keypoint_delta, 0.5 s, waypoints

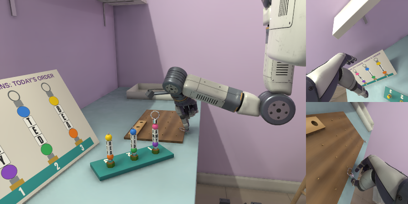R 127 329 869, 25 97 -6, 21 0 98, 13, tips 15 27 124, 15 66 125, 6 44 74, -10 40 66, -22 39 59. L -215 -132 642, 0 100 0, 98 0 -21, 96, tips 15 12 123, 21 -106 124, 4 -106 125, -13 -107 122, -28 -104 102. Camera 364, 0 26 97, 100 2 0

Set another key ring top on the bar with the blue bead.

R504520500501500507499500493t500504500i500495500m500500500r500500500l501500499 L500501500
